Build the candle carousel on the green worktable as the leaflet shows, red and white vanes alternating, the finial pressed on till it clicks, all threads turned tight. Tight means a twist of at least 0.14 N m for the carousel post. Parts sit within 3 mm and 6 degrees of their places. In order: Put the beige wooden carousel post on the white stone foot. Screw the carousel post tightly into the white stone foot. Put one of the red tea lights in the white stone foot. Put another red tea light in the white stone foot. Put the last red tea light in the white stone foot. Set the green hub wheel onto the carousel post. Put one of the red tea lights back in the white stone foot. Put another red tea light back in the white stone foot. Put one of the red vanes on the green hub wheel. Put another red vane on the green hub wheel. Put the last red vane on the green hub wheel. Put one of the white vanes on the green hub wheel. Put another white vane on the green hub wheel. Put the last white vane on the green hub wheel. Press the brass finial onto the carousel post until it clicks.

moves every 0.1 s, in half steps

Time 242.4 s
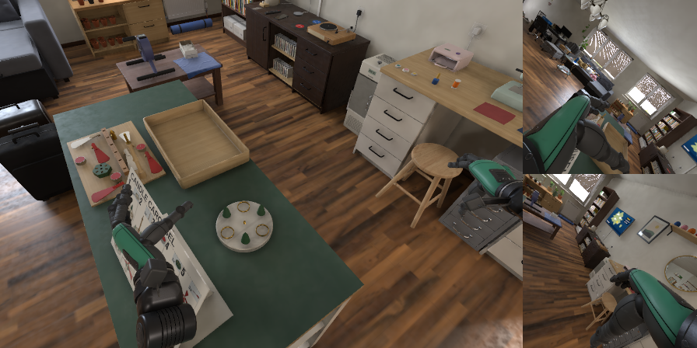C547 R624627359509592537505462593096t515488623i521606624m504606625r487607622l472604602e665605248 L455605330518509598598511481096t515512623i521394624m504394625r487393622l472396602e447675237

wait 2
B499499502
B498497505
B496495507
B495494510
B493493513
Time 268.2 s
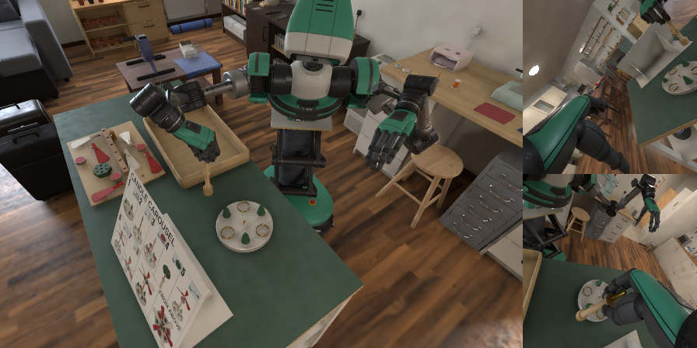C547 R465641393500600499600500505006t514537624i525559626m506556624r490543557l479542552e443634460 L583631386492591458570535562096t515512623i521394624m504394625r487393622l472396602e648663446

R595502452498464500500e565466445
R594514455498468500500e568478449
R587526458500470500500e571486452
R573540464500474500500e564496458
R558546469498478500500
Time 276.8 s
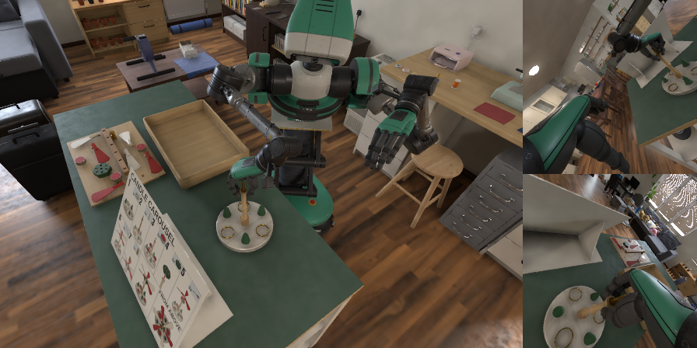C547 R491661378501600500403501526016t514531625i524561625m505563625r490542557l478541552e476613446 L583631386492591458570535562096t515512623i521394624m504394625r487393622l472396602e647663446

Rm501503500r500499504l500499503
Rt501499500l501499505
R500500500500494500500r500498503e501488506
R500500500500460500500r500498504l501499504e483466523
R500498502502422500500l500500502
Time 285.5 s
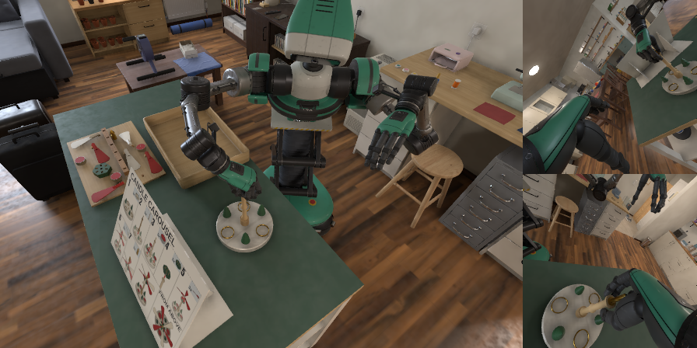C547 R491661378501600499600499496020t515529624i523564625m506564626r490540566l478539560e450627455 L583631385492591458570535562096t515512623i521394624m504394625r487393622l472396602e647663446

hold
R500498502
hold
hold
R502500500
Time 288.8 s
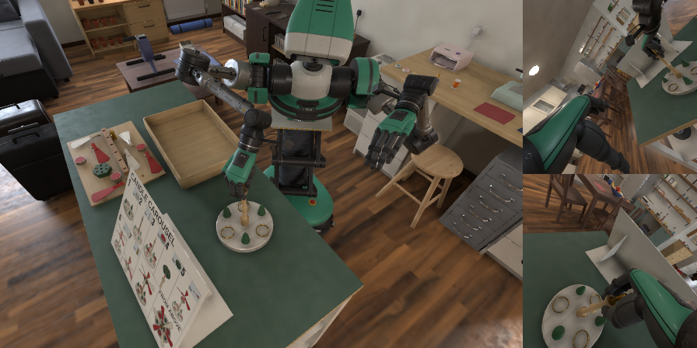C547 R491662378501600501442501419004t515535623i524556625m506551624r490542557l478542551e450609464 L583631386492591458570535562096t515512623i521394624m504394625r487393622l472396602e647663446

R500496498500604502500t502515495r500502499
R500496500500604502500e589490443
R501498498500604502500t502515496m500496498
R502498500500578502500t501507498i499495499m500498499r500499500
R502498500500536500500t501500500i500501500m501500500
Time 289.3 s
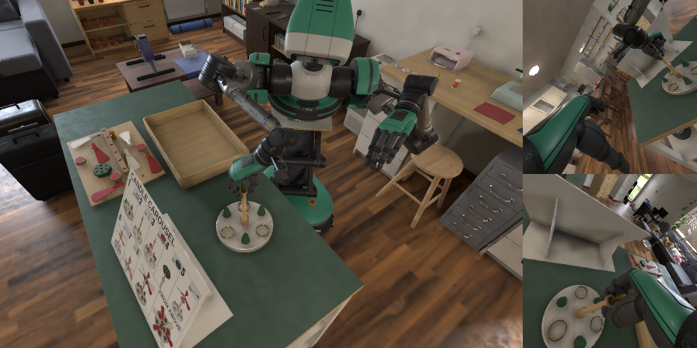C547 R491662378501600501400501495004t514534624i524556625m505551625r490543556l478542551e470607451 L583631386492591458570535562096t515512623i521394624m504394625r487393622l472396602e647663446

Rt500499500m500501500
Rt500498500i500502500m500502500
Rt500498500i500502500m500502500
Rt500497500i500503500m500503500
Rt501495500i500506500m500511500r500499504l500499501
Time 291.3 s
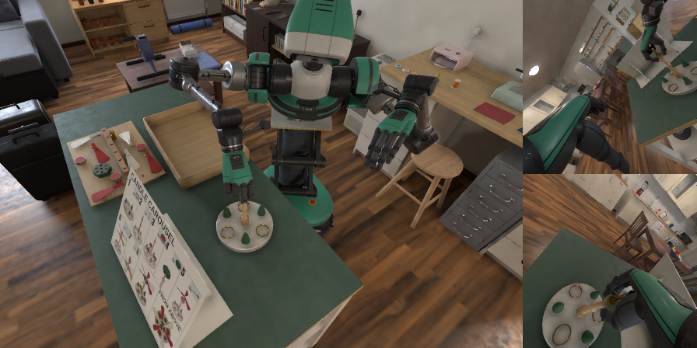C547 R491661378499600500539500408020t515529624i524564626m507564626r490540566l479539559e438620472 L583631386492591458570535562096t515512623i521394624m504394625r487393622l472396602e648663446

R500500500501402498500
R500498500501400498500
R502498500501396498500e541518441
R502500500501396498500
R504500499501416498500
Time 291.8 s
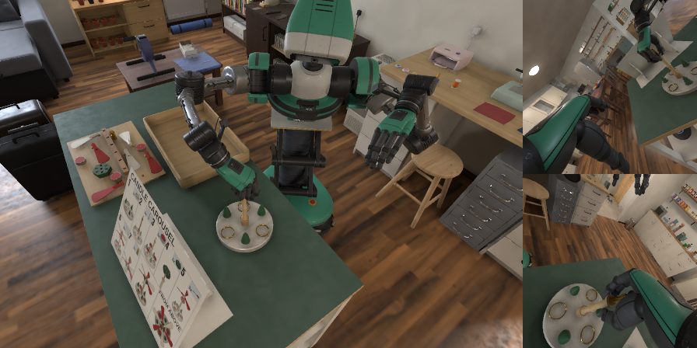C547 R490661378500600498597500478020t515529624i524564626m507564626r490540566l479539559e446626459 L583631386492590458570535562096t515512623i521394624m504394625r487393622l472396602e647662446

R504502499501456498500
hold
R499498502
hold
hold
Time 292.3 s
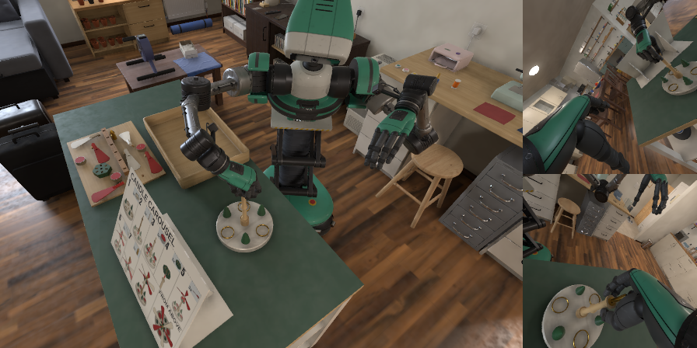C547 R491661378501600499600499497020t515529624i524564626m507564626r490540566l479539559e450627455 L583631386492591458570535562096t515512623i521394624m504394625r487393622l472396602e647663446

Rt500501501i500497500m500497500
Rt500504501i500494500m500494500
Rt500505500m500494500
Rt500506500i500494500m500494500
Ri500494500m500494500
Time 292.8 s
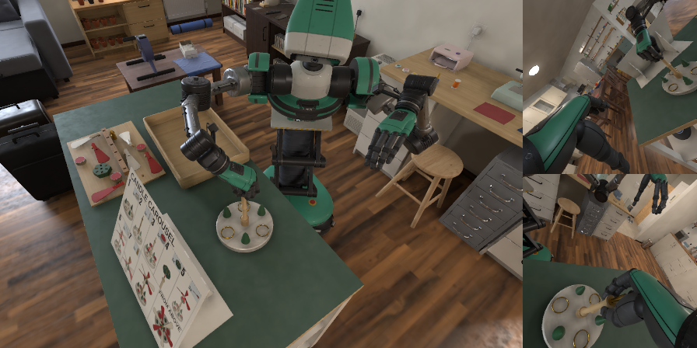C547 R491661378501600499600499497010t515533625i524558626m507557626r490540566l479539559e450627455 L583631386492591458570535562096t515512623i521394624m504394625r487393622l472396602e647663446

Rt500501500i500494500
Rt500508498i499497499m499497498
Rt501515495i498495497m499495496r500500497l500500498
R498500500500504500500t502522492i497493496m499492495l501500497
R500500500500538500500t502519493i498492496r500500497e470492530
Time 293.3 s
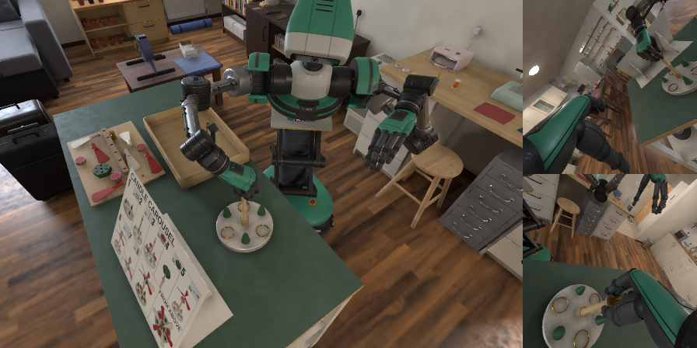C547 R491661378501600499600499495005t515535624i524556626m506556625r490540564l479539557e450627455 L583631386492591458570535562096t515512623i521394624m504394625r487393622l472396602e647663446

R500498500500580502500r500500497l501501498
R500498502500600502500r500500497l500500498
R500498502498602500500t502516494r500500497l500500498e459474561
R500498502498602500500r500500497l500500498
R500498500498600500500
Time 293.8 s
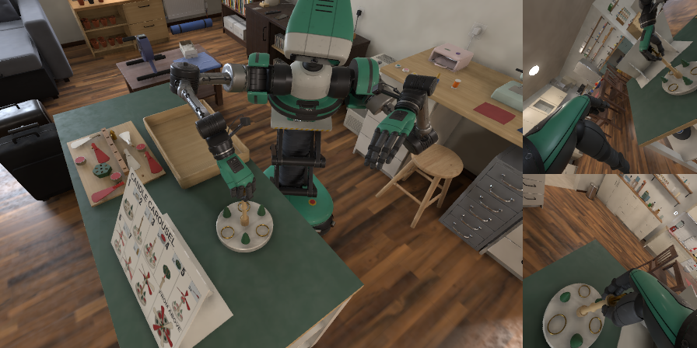C547 R491661378499600500562500421005t515536624i525556625m506555625r490540559l479540554e438622470 L583631386492591458570535562096t515512623i521394624m504394625r487393622l472396602e647663446

R500498500498598500500i497490496r500501498l500501498
R500498500500598500500e518458500
R500498498500602500500
R500496498500604502500i498491497r499501498l500501499
R498496499500604502500e563454456
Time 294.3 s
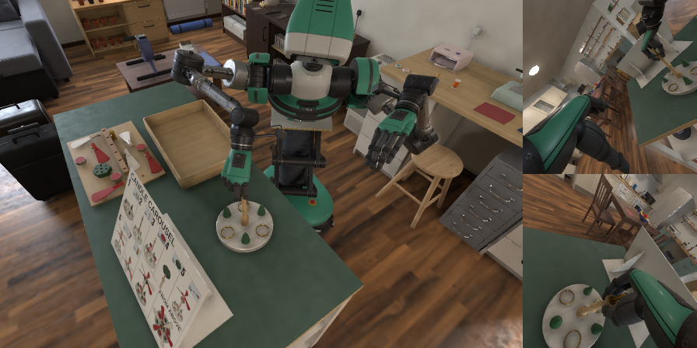C547 R491662378500600501474501403005t514536624i524556625m506555625r490541557l478541552e444612469 L583631386492591458570535562096t515512623i521394624m504394625r487393622l472396602e647663446

R498496499500604502500
R498498499500606502500e583468445
R500498498500606500500
R500498500500604500500e589492443
R500498500502602500500t503515495m500494497r500501500
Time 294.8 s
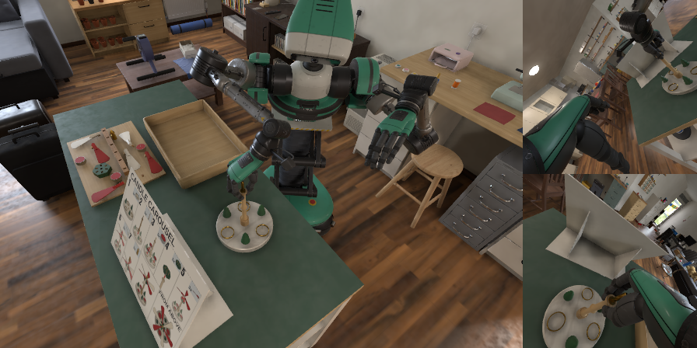C547 R491662378501600500406501467004t514536624i524555625m506555625r490542556l478542551e464605455 L583631386492591458570535562096t515512623i521394624m504394625r487393622l472396602e647663446

R500498500502574501500t501507498i499497499m500497499
R502498501502532501500t500499500i500501500m500501500r500499500
R500498502502508500500r500499500
Rt501499500i500502500m500502500
Rt501500500i500503500m500502500
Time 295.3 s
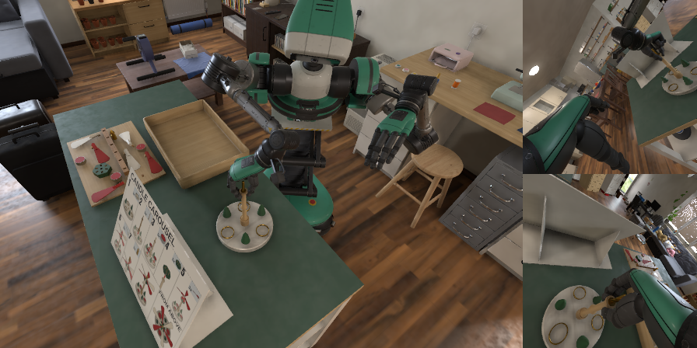C547 R491662378501600501400501500010t513532625i524557625m506556625r490541556l478542551e472607450 L583631386492591458570535562096t515512623i521394624m504394625r487393622l472396602e647663446

Rt501498499i500504500m500504500
Rt501496499i500506500m500507500r500499504l501498502
Rt501496500l501498503
Rt501499500r500499507l500498506
hold
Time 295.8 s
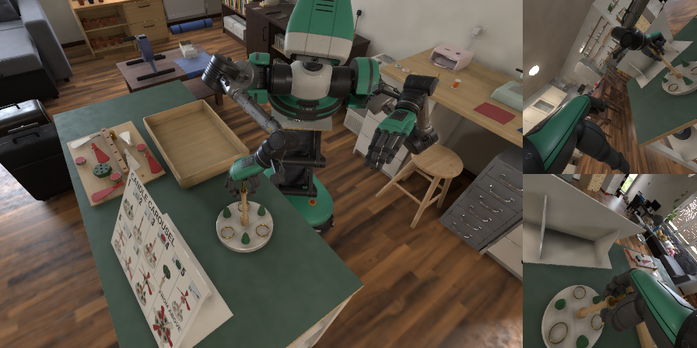C547 R491662378501600502400501500020t515528624i524563625m506564625r490540561l479539555e472607450 L583631386492591458570535562096t515512623i521394624m504394625r487393622l472396602e647663446

R500500500500470500500i499501500r500500504l500500503
R498498500500428500500l501500502e443486536
R496498501500404500500r500500502
R497498503500398500500e419500555
R499498502500396500500l500500501
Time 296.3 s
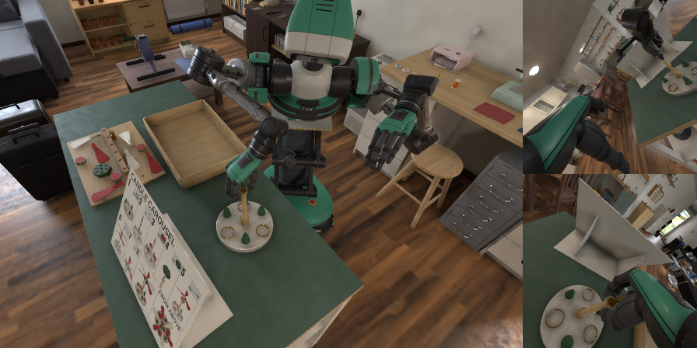C547 R491662378500600501420501440020t515529624i523564625m506564625r490540566l479539559e458605459 L583631386492591458570535562096t515512623i521394624m504394625r487393622l472396602e647663446

R500498502502396500500
R500500500501396498500e428536550
R500500500500396498500
R500498502500398498500
R500500502500402498500e466540521
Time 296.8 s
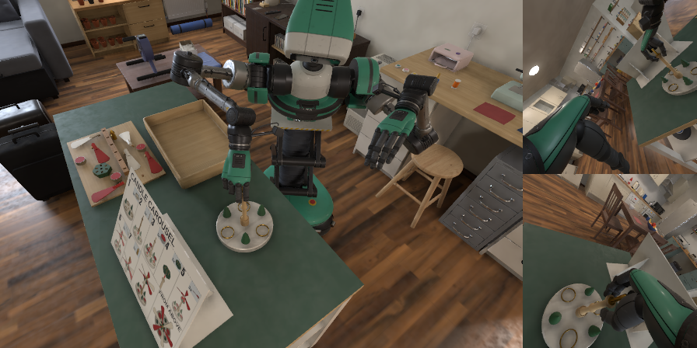C547 R491661378499600501505501400020t515529624i523564625m506564625r490540566l479539560e440615471 L583631386492591458570535562096t515512623i521394624m504394625r487393622l472396602e647663446

R500500498501402498500
R500498498501402498500
R500500498501400498500
R500500500501398498500
R500500500501396498500e540520443
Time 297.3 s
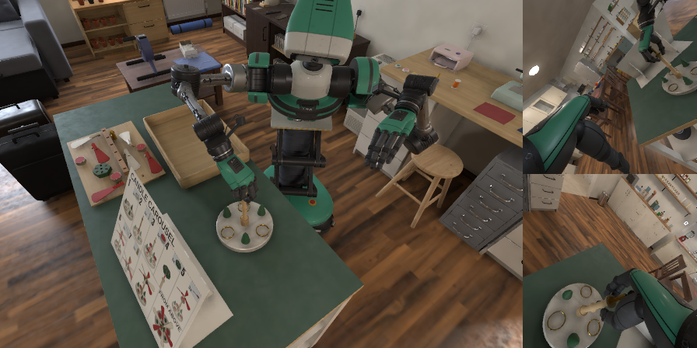C547 R491661378499600499583501444020t515529624i523564625m506564625r490540566l479539560e440625466 L583631386492591458570535562096t515512623i521394624m504394625r487393622l472396602e648663446

R502500500501396498500
R504500499501420496500
R502500501501460498500
hold
hold
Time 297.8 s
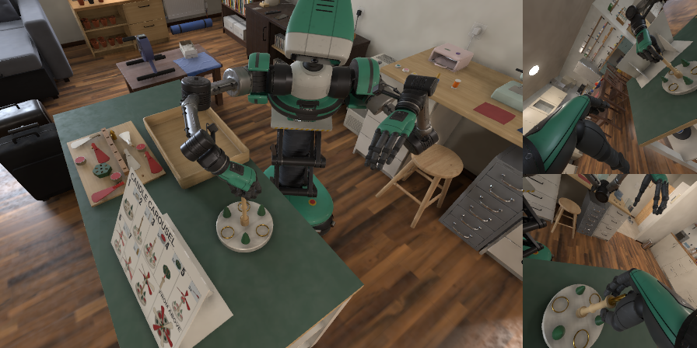C547 R491661378501600499600499497020t515529624i523564625m506564625r490540566l479539560e450627455 L583631385492591458570535562096t515512623i521394624m504394625r487393622l472396602e647663446

hold
hold
Rt500501500i500498500m500497500
Rt500503500i500496500m500495500
Ri500496500m500495500
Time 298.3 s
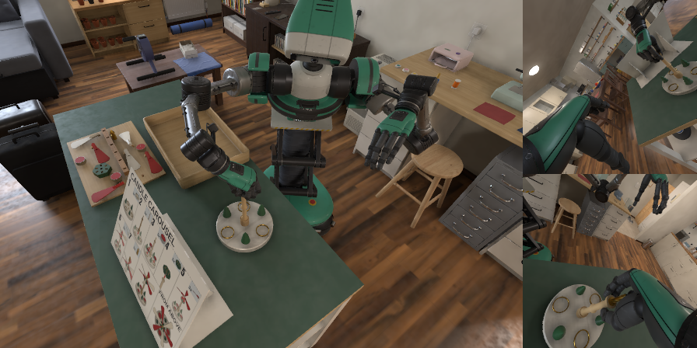C547 R491661378501600499600499497017t515530624i523562625m506561625r490540566l479539560e450627455 L583631386492591458570535562096t515512623i521394624m504394625r487393622l472396602e647663446

Rt500503501i500496500m500495500
Rt500503501i500496500m500495500
Rt500504500i500496500m500495500
Ri500495500m500500499
Rt500502499i500498500m500499499
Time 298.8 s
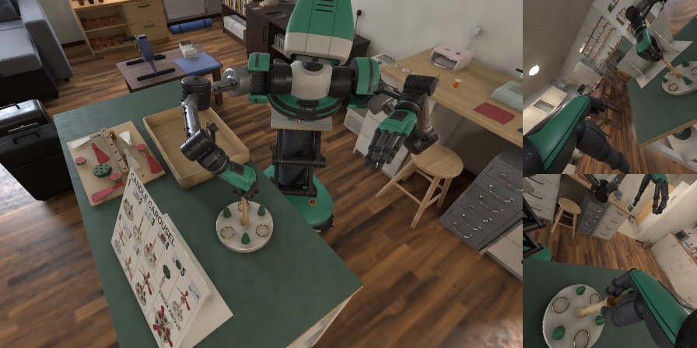C547 R491661378501600499600499497009t515533625i524557626m506556626r490540566l479539560e450627455 L583631386492591458570535562096t515512623i521394624m504394625r487393622l472396602e647663446

Rt500508498i499498499m500495498r500500499l500500499
Rt501513496i499496498m500492497r500500497l501500497
R500500500500508500500t501514496i499495498
R500500500500544500500r500500497l501501497e467490533
R500500500500582502500t501512496i499495498r500500497
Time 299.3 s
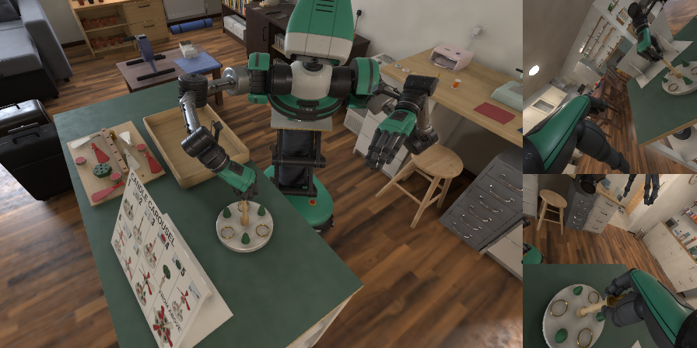C547 R491661378500600500597499474006t515535624i524557625m507556625r490540563l479540556e447626458 L583631385492591458570535562096t515512623i521394624m504394625r487393622l472396602e647663446

R499498502498600500500r500500497l500500498
R499500502498604500500t501514496i499494498m499493497r500500497l500500498e458476564
R500500500498602500500t502515495i498493497m499492496r500500497l500500498
R500498500498600500500t502516495i498492497m499491496r500501497l500501498
R500498500498598500500l500501498e507462513
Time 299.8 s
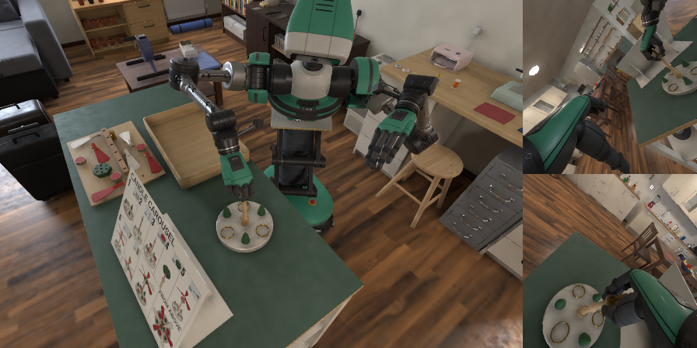C547 R491661378500600500536500407005t515536624i524557625m506555625r490540558l479540553e438620472 L583631386492591458570535562096t515512623i521394624m504394625r487393622l472396602e647663446

R498498499500600500500r500501498
R500498498500602502500i498491497r500501499l500501499e538450480
R500498498499604502500
R498498499499604502500e566452457
R498498499500604502500t502516494m500494497r499501499
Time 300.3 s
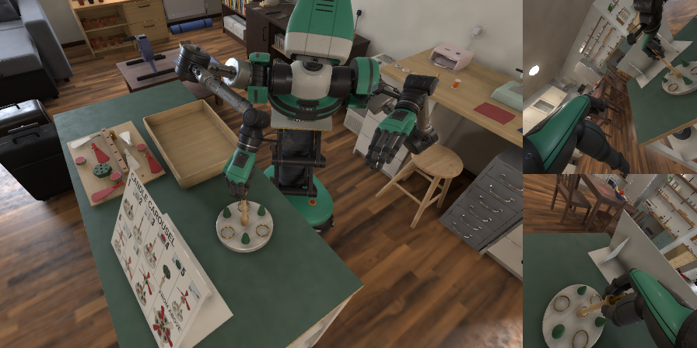C547 R491662378501600500445501416004t515536624i524557625m505554625r490541557l478541551e448608467 L583631386492591458570535562096t515512623i521394624m504394625r487393622l472396602e647663446

R498498499500604502500e585470444
R500498498502604501500
R500498498502606501500
R500498498502602501500t502514496i498493497m500495498r500501500e586510446
R500498500502570501500t501506498i499497499m500498499
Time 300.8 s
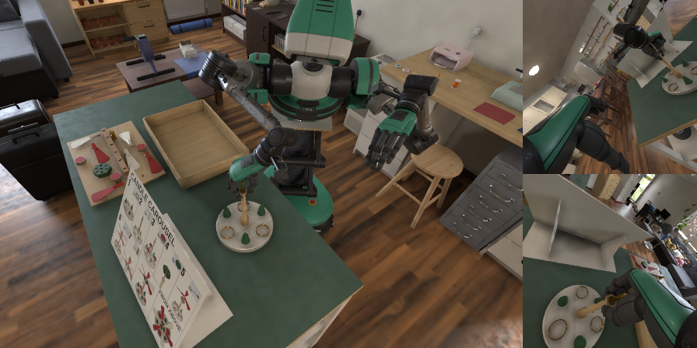C547 R491662378501600501400501494005t515535624i524557625m505554625r490542556l478542551e470605452 L583631386492591458570535562096t515512623i521394624m504394625r487393622l472396602e647663446

Rt500499500i500501500m500501500r500499500
R498498500500506500500i500501500r500499500
Rt501499500i500502500m500502500
Rt501499500i500503500m500502500
Rt501497499i500505500m500505500
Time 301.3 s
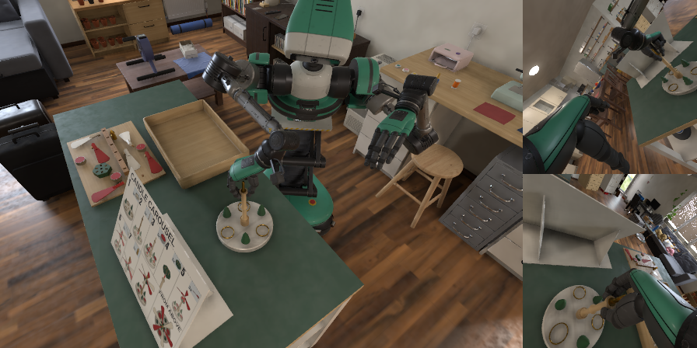C547 R491662378501600501400501501012t515531625i524560625m505557625r490542556l478542551e473606450 L583631386492591458570535562096t515512623i521394624m504394625r487393622l472396602e647663446

Rt501496499i500505500m500508500r500500502l500498504
Rm501507500r500499506l500499503
Rt500500501i500502500r500499505l501498504
R500500502500498500500t500501501l501498503
R500500500500466500500r500500502l501499503
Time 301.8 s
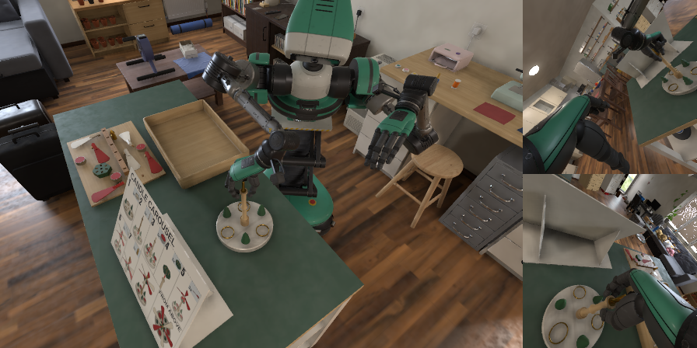C547 R491662378501600501400501497020t515529625i524564625m506564625r490540562l479538557e473606450 L583631386492591458570535562096t515512623i521394624m504394625r487393622l472396602e647663446

R498498500500424500500r500500502e442484539
R497496503500402500500r500500502l500500502
R499498502500396500500r500500502
R500498500500396500500r500500502l500500501e417514555
R500500500500396500500
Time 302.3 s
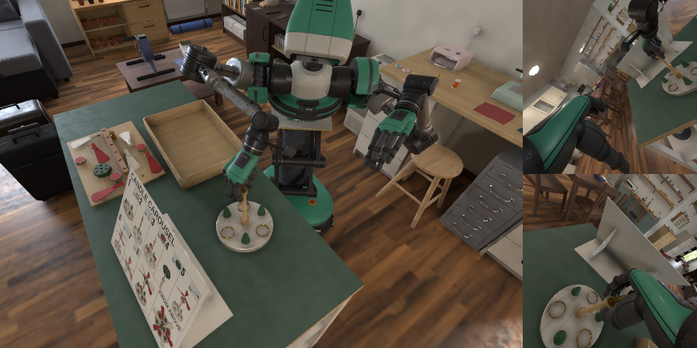C547 R491662378500600501442501419020t515529625i524564625m506564625r490540565l478538559e454606463 L583631386492591458570535562096t515512623i521394624m504394625r487393622l472396602e647663446

R500500502502396500500
R499500502502396500500e439542544
R500498500500398498500
R500498500499400496500
R500500500501402498500
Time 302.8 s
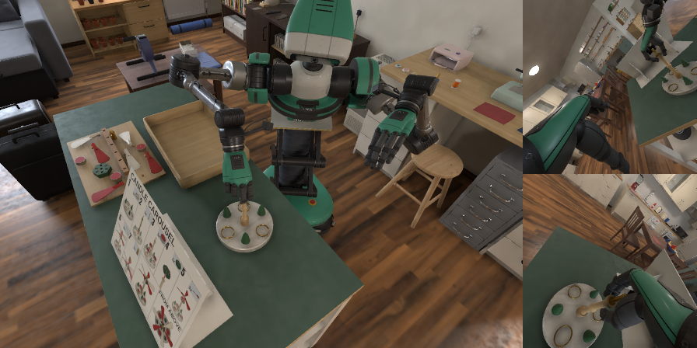C547 R491661378499600500533501406020t515529625i524564625m506564625r490540566l478539559e439617472 L583631386492591458570535562096t515512623i521394624m504394625r487393622l472396602e647663446

R500500498501402498500
R500500498500400498500
R500500500501398498500
R502500500501396498500
R502500500501396498500
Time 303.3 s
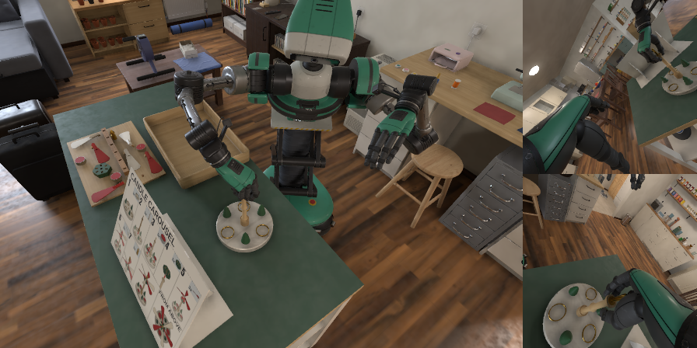C547 R490661378499600499596500472020t515529625i524564625m506564625r490540566l478539559e443626462 L583631386492591458570535562096t515512623i521394624m504394625r487393622l472396602e647663446

R502500501501422498500
R504500501501464498500
hold
hold
hold
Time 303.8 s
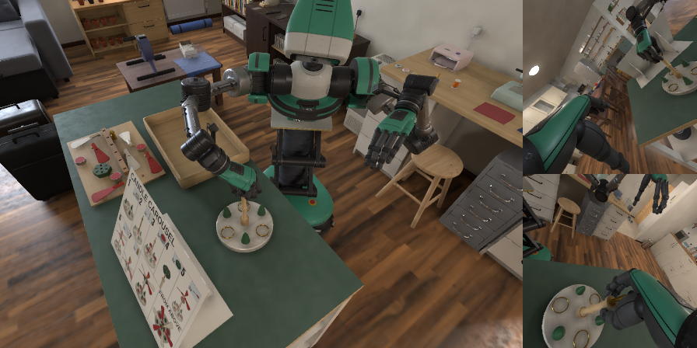C547 R491661378501600499600499497020t515529625i524564625m506564625r490540566l478539559e450628455 L583631386492591458570535562096t515512623i521394624m504394625r487393622l472396602e647663446

hold
Rt500504500i500497500m500497500
Rt500506500i500496500m500495500
Rt500506500i500496500
Rt500501500i500495500m500495500
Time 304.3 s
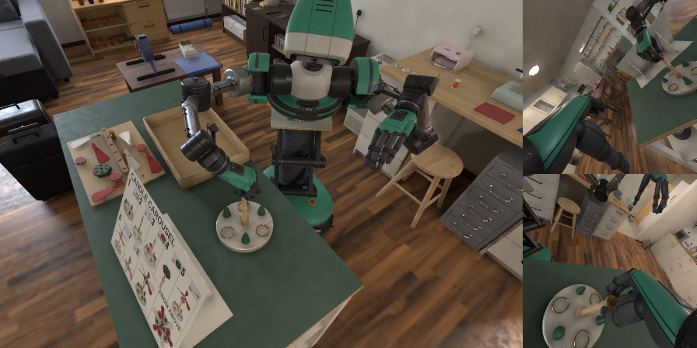C547 R491662378501600499600499496012t515533625i524560625m506560625r490540566l478539559e450628455 L583631386492591458570535562096t515512623i521394624m504394625r487393622l472396602e647663446

Ri500495500m500495500
Ri500495500m500495500
Ri500495500m500495500
Rt500507498i500499499m500499499
Rt501514496i499497498m500497498r500500498l501501499
Rt502520493i498494497m499494496r500500497l501501497
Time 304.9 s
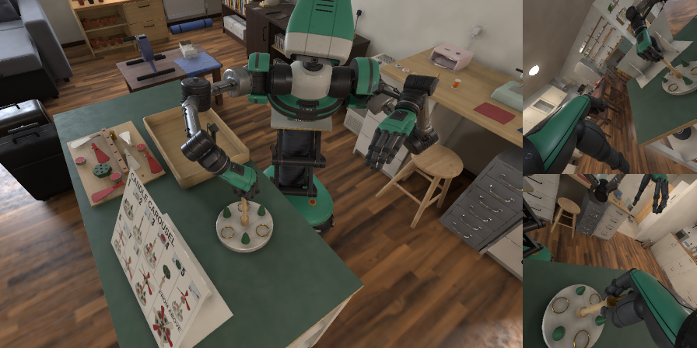C547 R491662378501600499600499496007t515534625i524556625m506556625r490540565l479539559e450628455 L583631386492591458570535562096t515512623i521394624m504394625r487393622l472396602e647663446

R500498500500510500500i498492497m499493496r500500497
R500498500500546500500m499492496r500500497l501500497e465490535
R500498500500584502500r500500497
R499498502498600500500i498491497r500500497l500500498
R500498502498602500500r500500497l500500498e460474563
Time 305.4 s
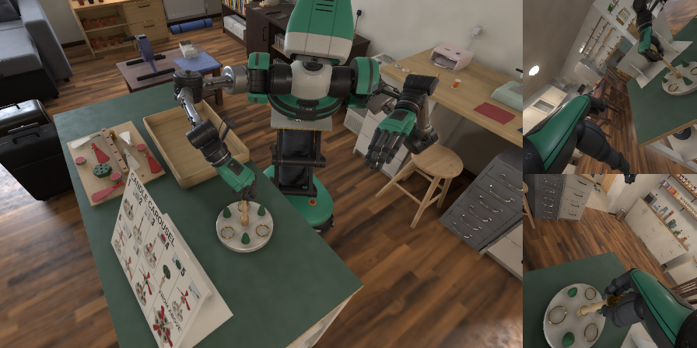C547 R491662378500600500585500447004t515536624i524556625m505555624r490540560l479539555e441626465 L583631386492591458570535562096t515512623i521394624m504394625r487393622l472396602e647663446

R500498500500602500500
R500498500498600500500t502516495r500501497l500501498
R500498500498598500500
R498498500500598500500
R498498499500600502500e537450481
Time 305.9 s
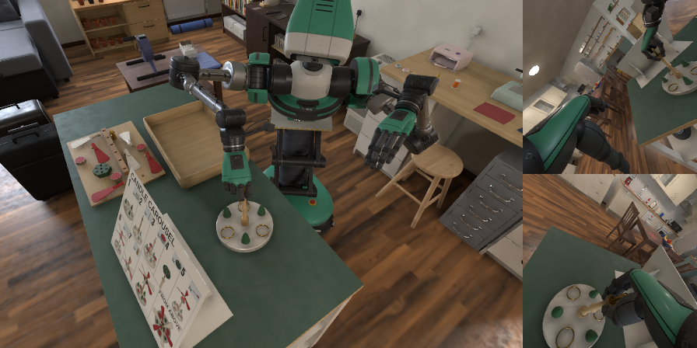C547 R491662378501600500509500400004t515536624i524556625m505555625r490541557l478540552e439618472 L583631386492591458570535562096t515512623i521394624m504394625r487393622l472396602e647663446

R500498498500604502500r500501499l500501499
R498496499500604502500
R498498499500604502500e576462447
R498498499500604502500m501494497r499501499
R498498499500604502500
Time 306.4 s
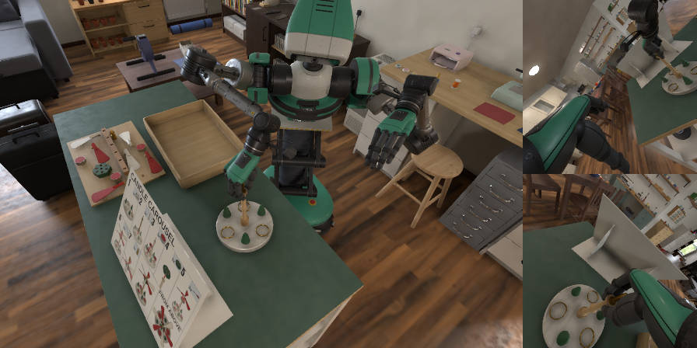C547 R491662378501600501423501436004t515535624i524556625m506554624r490542556l478541551e456607460 L583631386492591458570535562096t515512623i521394624m504394625r487393622l472396602e647663446

R500498498502604501500e591496441
R502498500502600500500t502513496i498493497m500495498
R502498500502566500500t501505499i499497499m500498499
R500498500502526500500t500499500i500501500m499500500
Rm500501500
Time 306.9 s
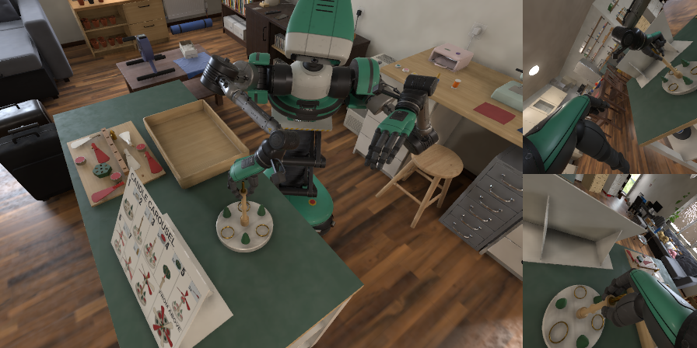C547 R491662378501600501400501498007t514533625i524556625m506555625r490542556l478541551e471608450 L583631386492591458570535562096t515512623i521394624m504394625r487393622l472396602e647663446

Rt501499500i500502500m500502500
Rt501499499i500503500m500503499
Rt501497499i500507500m500506499r500499501l500500501
Rt501496499m500507500r500499504l500499504
Rt501497500m500505501l500499503
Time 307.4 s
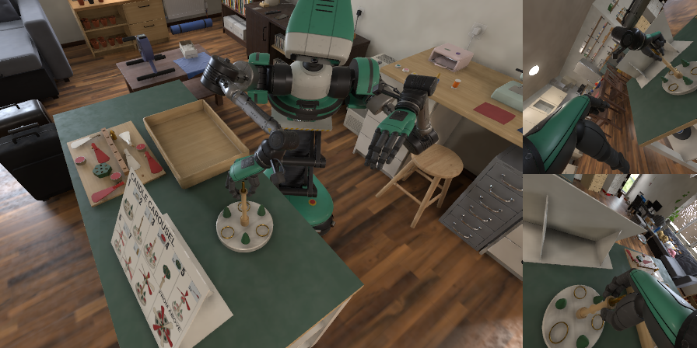C547 R491662378501600501400501499018t515529624i524563625m506562624r490541557l478541552e471608450 L583631386492591458570535562096t515512623i521394624m504394625r487393622l472396602e647663446

Rt501500500r500499506l501498505
R500500502500496500500r500500504l501500503
R500500500500462500500r500500503l500501503
R498498500500422500500r500500502l500500502e440484541
R497496503500402500500r500500502
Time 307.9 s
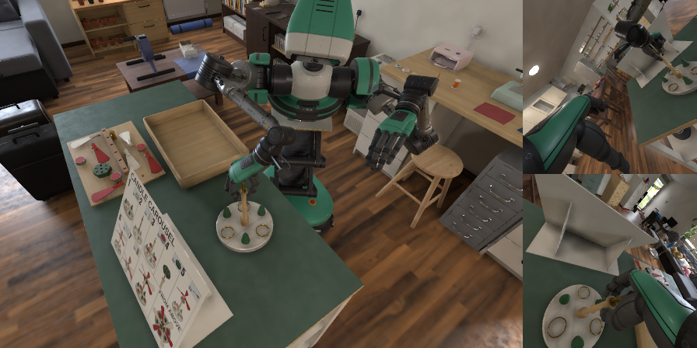C547 R491662378501600502405501470020t515529624i524564625m506564625r490541564l478540558e465607454 L583631385491591458570535562096t515512623i521394624m504394625r487393622l472396602e647663446

R499498502500398500500r500500502
R500500500500396500500l501500501e419518555
R500498500500396500500r500499501
R500498502500398498500l501499501
R499500502500398498500e442542543
